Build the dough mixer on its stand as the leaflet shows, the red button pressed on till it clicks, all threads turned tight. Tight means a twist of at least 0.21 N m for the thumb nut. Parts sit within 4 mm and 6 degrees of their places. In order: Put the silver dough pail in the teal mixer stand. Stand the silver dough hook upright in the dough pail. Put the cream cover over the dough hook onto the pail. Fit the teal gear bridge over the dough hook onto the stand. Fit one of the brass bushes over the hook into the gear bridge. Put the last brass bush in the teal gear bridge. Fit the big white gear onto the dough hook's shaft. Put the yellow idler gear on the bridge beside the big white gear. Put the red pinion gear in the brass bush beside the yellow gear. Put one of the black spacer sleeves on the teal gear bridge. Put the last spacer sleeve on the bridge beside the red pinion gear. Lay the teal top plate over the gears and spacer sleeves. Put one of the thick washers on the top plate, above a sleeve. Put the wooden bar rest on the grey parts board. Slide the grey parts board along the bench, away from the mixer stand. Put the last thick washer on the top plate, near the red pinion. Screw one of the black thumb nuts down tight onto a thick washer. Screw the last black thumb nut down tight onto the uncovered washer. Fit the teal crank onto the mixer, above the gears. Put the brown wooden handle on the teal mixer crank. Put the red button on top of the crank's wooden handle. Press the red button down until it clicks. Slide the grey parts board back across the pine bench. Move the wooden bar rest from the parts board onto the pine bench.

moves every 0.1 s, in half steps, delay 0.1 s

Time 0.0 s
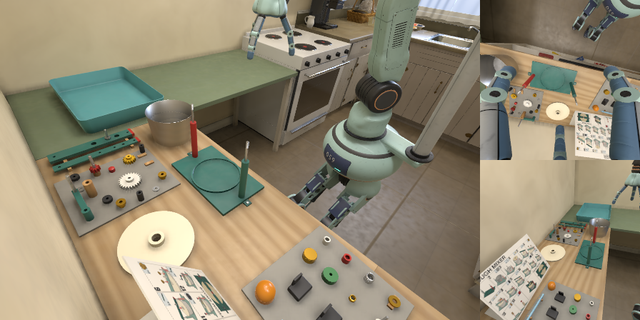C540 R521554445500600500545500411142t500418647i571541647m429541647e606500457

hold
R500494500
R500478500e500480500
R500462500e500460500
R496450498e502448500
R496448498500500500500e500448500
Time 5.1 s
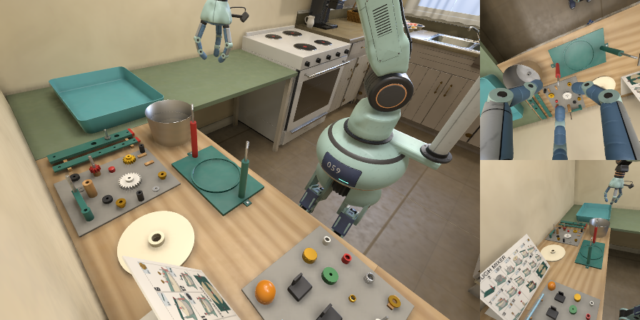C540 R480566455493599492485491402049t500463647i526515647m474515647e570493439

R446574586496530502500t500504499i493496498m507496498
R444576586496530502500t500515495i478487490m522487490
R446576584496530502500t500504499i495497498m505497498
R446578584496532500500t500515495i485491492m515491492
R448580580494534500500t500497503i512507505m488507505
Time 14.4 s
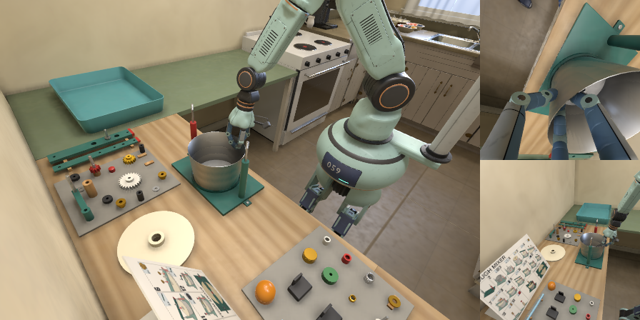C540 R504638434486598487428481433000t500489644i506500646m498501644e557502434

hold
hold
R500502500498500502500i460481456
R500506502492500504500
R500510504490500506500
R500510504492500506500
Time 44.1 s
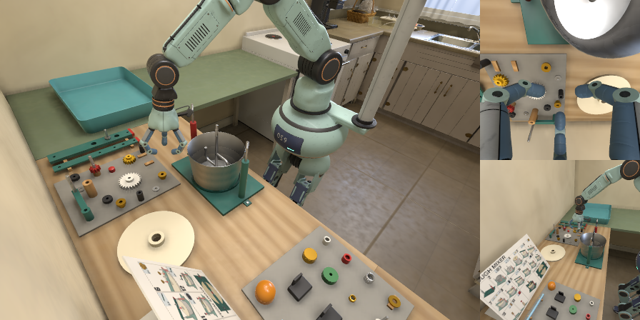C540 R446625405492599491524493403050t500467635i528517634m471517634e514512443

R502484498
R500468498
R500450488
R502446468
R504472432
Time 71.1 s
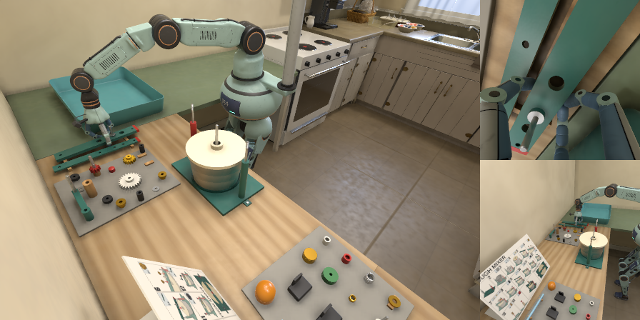C540 R365661461507599492433510574033t500451643i507510632m492510632e430562503

hold
hold
hold
R500500500t500505500i501498500m499498500
Rt500499500i500499500m501500500
Rt500496502i502501500m498501500
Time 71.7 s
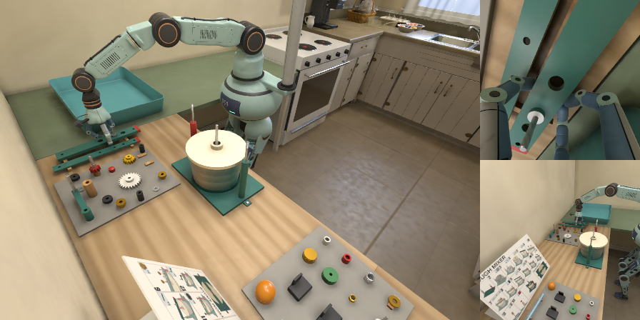C540 R366661461507599492433510574034t500450644i507510632m492510633e430561503

Rt500494503i504502500m496502500
Rt500494505i516507500m484507500
Rt500490502i529513513m470514513
Rt500488499i529513513m469514514
Rt500492497i523510511
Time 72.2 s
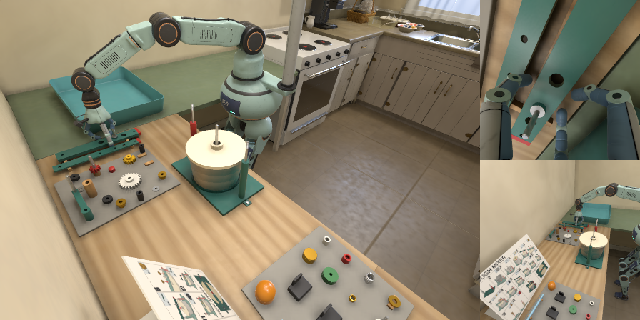C540 R366661461507599492433511574067t500441648i526519639m473519640e430561503

Rt500499496i512505504
Rt500502497i506502502m496501501
Rt500503500
Rt500505502
Rt500508502
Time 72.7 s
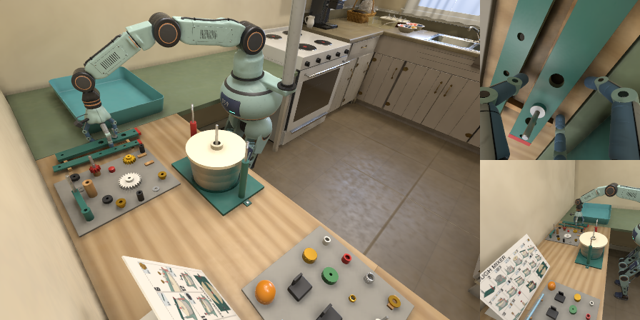C540 R366661461507599492433511574093t500438645i544526647m456526647e430561503

R498500498t500510501i498498500m502498500
R494498494
R490498488t500505501
R484498484500502502500t500504500i495497499m505498499
R484500484t500513499i484491497m516491497
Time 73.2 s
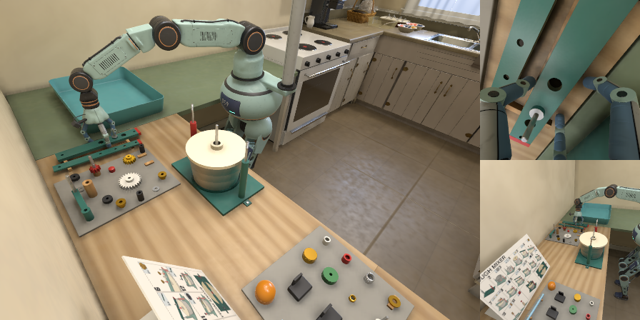C540 R364660459507599492433511574083t500449647i542524647m458524647e430564503

R486498486t500504500i495497500m505497500
R490498492t500499500i504502501m496502501
hold
hold
Rt500499500i503502500
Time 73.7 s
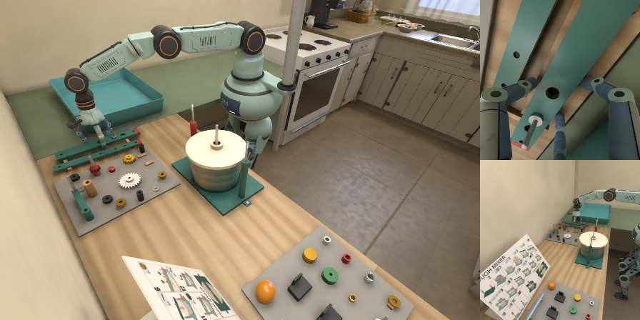C540 R362660457507599492434510574078t500452646i540523647m460523647e430571502

hold
hold
Rt500521500i496498500m504498500
Rt500515505
Rt500514505
Rt500512504i497498500m503498499
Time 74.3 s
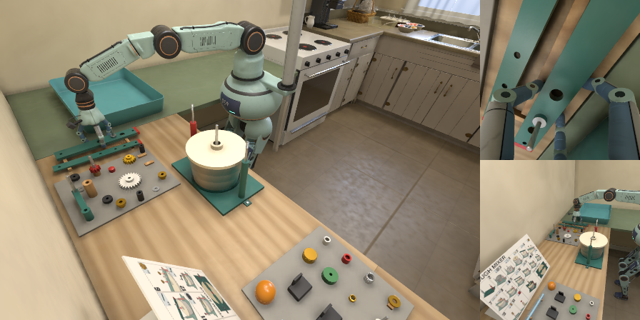C540 R362660457507599492434510574070t500462651i539523647m461524647e430571502

Rt500513503i496496500m504496499
Rt500519500i494494499m506494498
Ri493492499m506491498
Ri492491498m507489498
Ri492488497m507487498
hold
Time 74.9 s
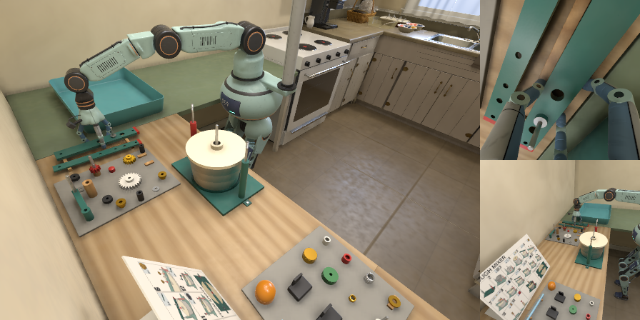C540 R362660457507599492434511574066t500465655i537523646m463523646e430571502

hold
R500496500
R500488500
R500472498
R500454498
R506436498
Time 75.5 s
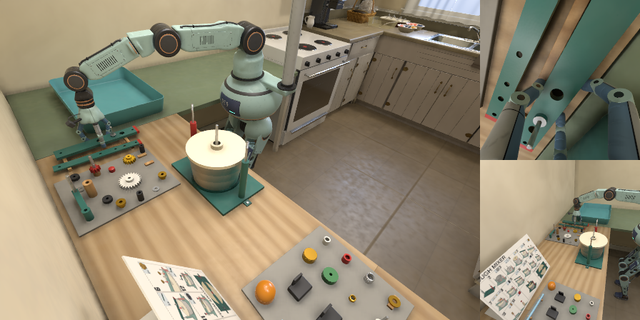C540 R362657457507599492434510574066t500464655i537523646m463523646e430569502

R514420496500496500500
R532414490500486500500
R548418486500476500500
R562424482500472498500
R572432480500472498500
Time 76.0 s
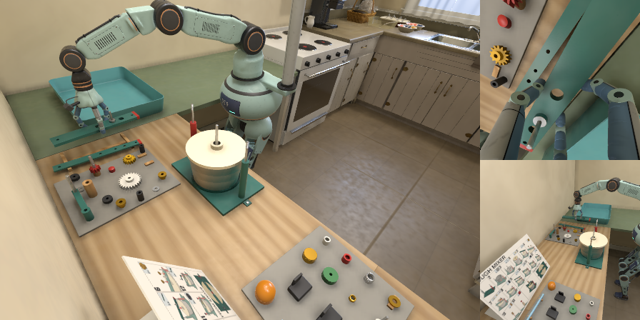C540 R368638455507600493427510567066t500464656i537523646m463523646e435547501

R578440478500472500500
R580444478500472500500
R584448478500474498500
R586452478500474498500
R586454476500474498500
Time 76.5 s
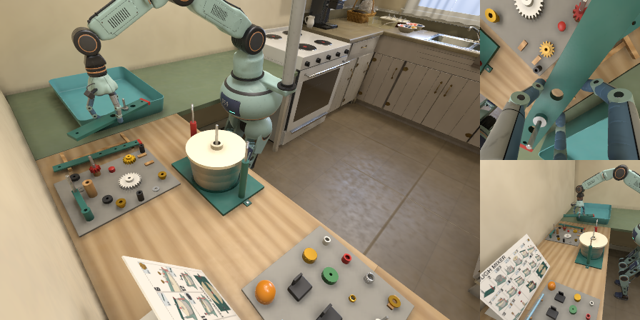C540 R390622449508600495412510546066t500464656i537523646m463523646e448524500

R588454476500474498500
R588456476500476498500
R588458474500476498500
R588460474500476498500
R588460476500478498500
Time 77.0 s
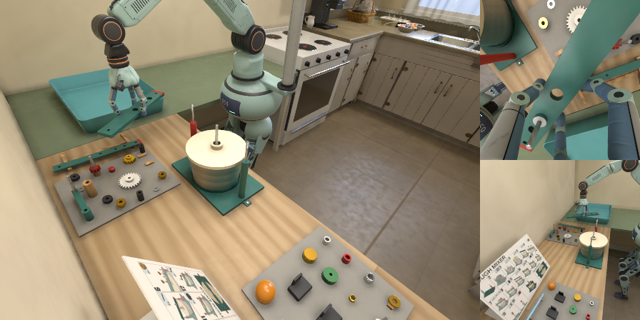C540 R414611442510599497403510523066t500464656i537523646m463523646e462510500

R588460476500478500500
R588462476500476500500
R590462474500476498500
R590464476500476498500
R590464476500476498500
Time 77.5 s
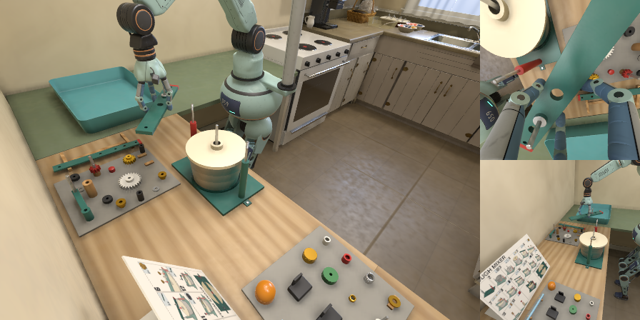C540 R438601436510600499400510501066t500464656i537523646m463523646e476501501

R590466476500476498500
R590466474500476498500
R592466474500476498500
R592468476500476498500
R592470476500474498500
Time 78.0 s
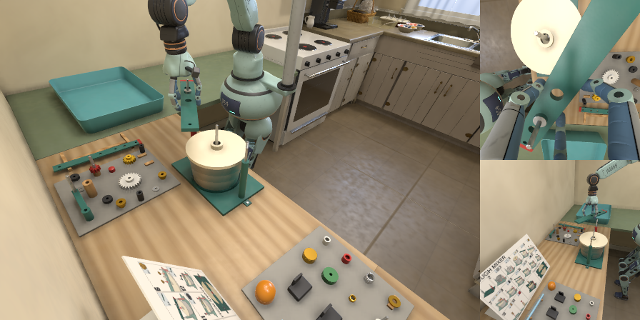C540 R464592429510599502403510478066t500464656i537523646m463523646e488496501

R592472476500472498500
R592474474500472498500
R592478474500472498500
R594484474498468498500
R592500476498462498500
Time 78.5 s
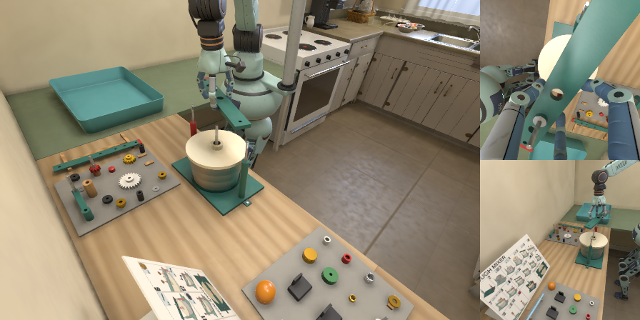C540 R489585422509599505412511454066t500464656i537523646m463523646e497495499

R586518478500462498500
R560542484500474498500
R530556492500488498500
R510550498
R500532500
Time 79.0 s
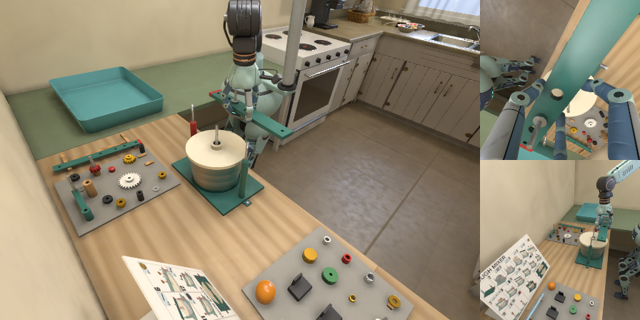C540 R508593417509599507428511432066t500464656i537523646m463523646e504498493

R498514502
hold
R500496500
hold
hold
hold
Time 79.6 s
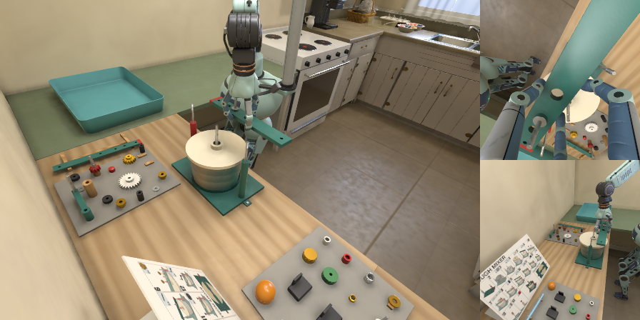C540 R508598417509599507428511432066t500464656i537523646m463523646e504500491

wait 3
R488496502
R472496504
R450494506
R434494506500498498500
R426494506
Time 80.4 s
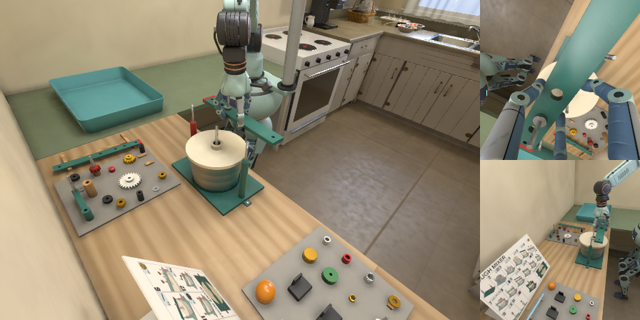C540 R500597418509599507428512432066t500464656i537523646m463523646e501499492

R428496506
R442500504500500498500
R462506504
R480508502
R494506502
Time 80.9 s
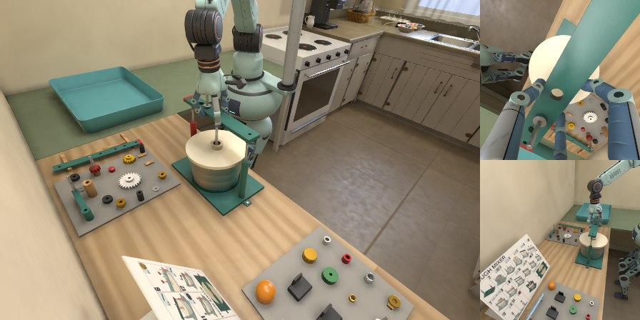C540 R485598419511599507428513431066t500464656i536523646m463523646e494500492

R500502500
R500500500
hold
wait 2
R500500500
R500504500
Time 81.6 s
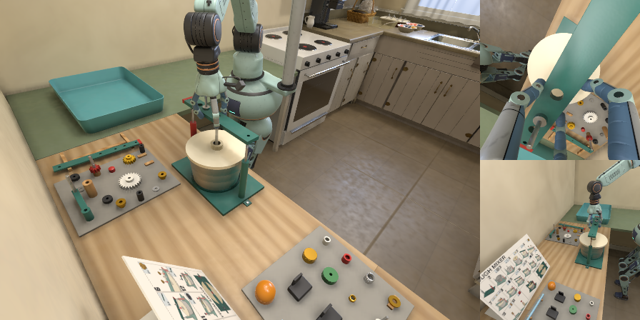C540 R485600419511599507428513431066t500464656i536523646m463523646e494501491

R500506502
R500506502
R500504500
R500504500
R500504500
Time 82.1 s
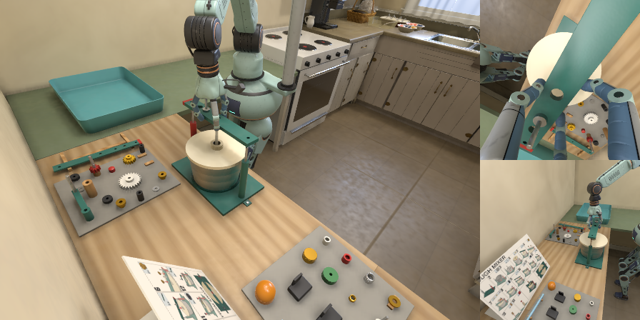C540 R485602419511599507428513431066t500464656i536523646m463523646e494502491

hold
hold
hold
R500500500
R500504500502502500500
R500506500
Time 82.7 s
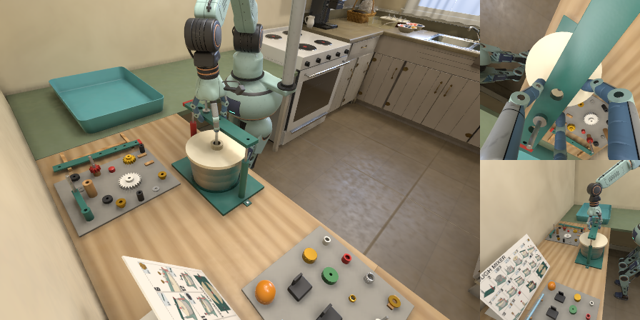C540 R485603419511599507428513431066t500464656i536523646m463523646e494502490

R502504500
R502504502
R500504502
R500506500
R500506500i502498501m500498501
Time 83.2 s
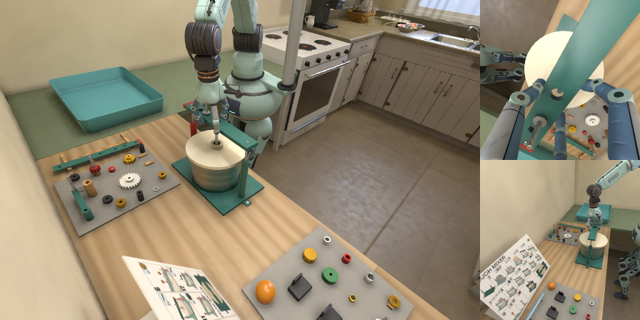C540 R485605419511599508428513432066t500464656i537523646m463523646e494503489

R500504500m500497501
Ri503496502m500495501
Ri502492500m501490499
Ri501488499m501486498
Ri501485497m502483496
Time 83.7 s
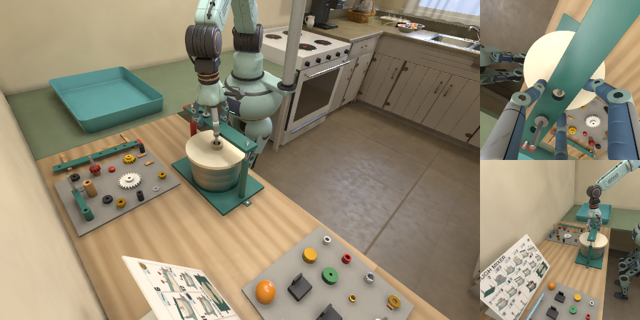C540 R485606419511599508428513432067t500467655i538525648m462525648e494503489

R500502500
R500510502
R500522502i499499500m500498501
R500532502i498498500
R500536500i497497500m501496502
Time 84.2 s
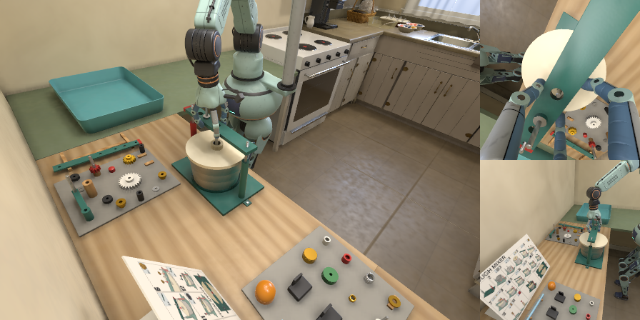C540 R485609419511599508428513432067t500464656i538523646m462523646e493504488

R500536500i498493500m502491501
R498530500500498502500i498489499m503487500
R498522500i498485499m503483498
R500514500500500500500
R500508500
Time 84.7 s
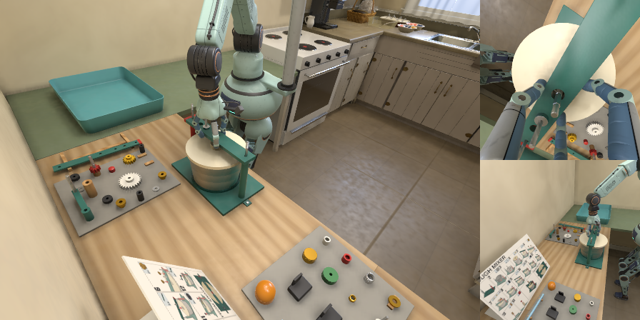C540 R485619419510599508428513431066t500465656i537524647m462523648e493508484

Ri500498499m501498498
Ri500498499m501498497
Ri500496499m501497497
Ri500492499m502493497
Ri500488498m503489498
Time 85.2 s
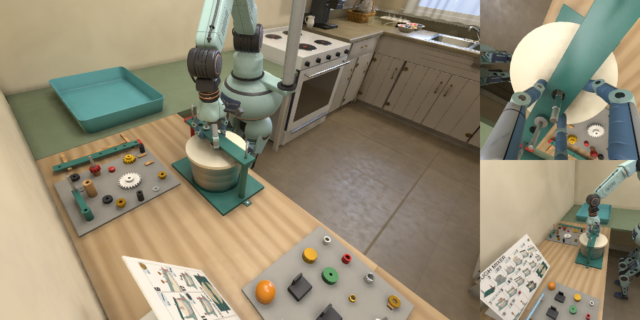C540 R485620419510599508428513432067t500467655i537526646m462526645e493508484

Ri500484498m503485499
hold
R500500500
Rt500516497i499498501m500498502
R500502500t500508499i500499501m500499501
Rt500499500i501500500m500500499
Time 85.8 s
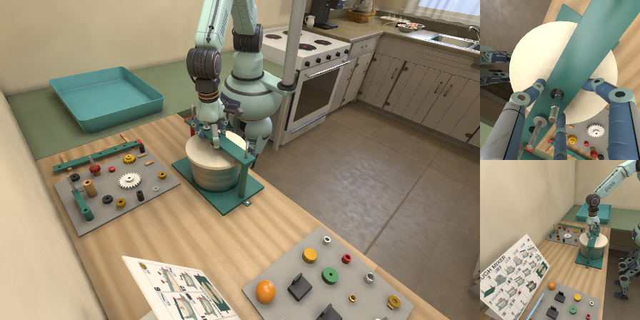C540 R485620419510599508428513432067t500465656i538523646m462524646e492508484

R498502498t500499500i500498499m500499499
hold
R498502498t500484496i493493499m507493500
R498502498t500481493i486490498m514489498
R498500498t500486493i495496500m504495500
